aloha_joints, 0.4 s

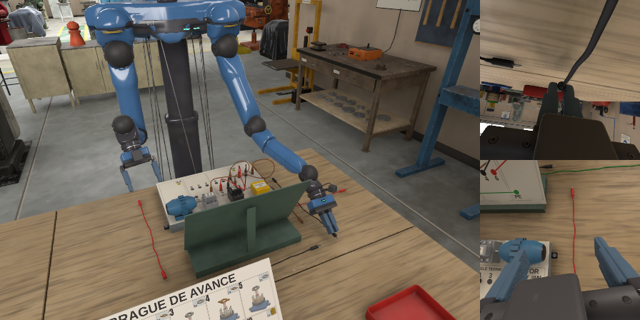R joints -1 -4 134 13 -93 -16, 487 -158 222, 57 23 -79, 37 -93 0, 94. L joints 28 26 53 25 -31 148, 689 486 43, 77 16 -62, -21 98 0, 10. Torso joints 786. Base. Camera 1433 -7 846, -84 17 -51, 21 98 -2
[0.491, 0.453, 0.922, 0.441, -0.537, 2.577, 0.11, -0.022, -0.076, 2.332, 0.220, -1.618, -0.278, 1.00, 0.786, 0.000, 0.000, 0.000]

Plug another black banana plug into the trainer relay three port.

[0.564, 0.271, 1.332, 0.447, -0.884, 2.503, 0.00, -0.022, -0.077, 2.332, 0.220, -1.618, -0.279, 1.00, 0.786, 0.000, 0.000, 0.000]
